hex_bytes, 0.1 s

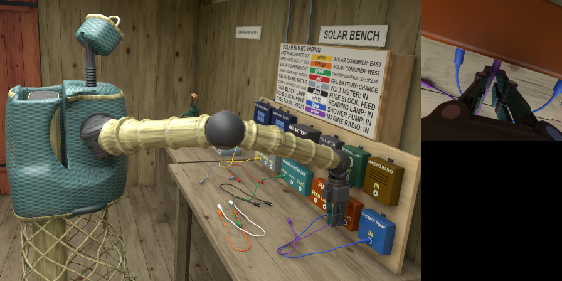R 498 637 1352, 10 99 4, 30 0 -96, 14. Base. Camera 726, 1 26 97, 100 -5 0

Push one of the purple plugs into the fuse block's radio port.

800800800800800800FFF800800800
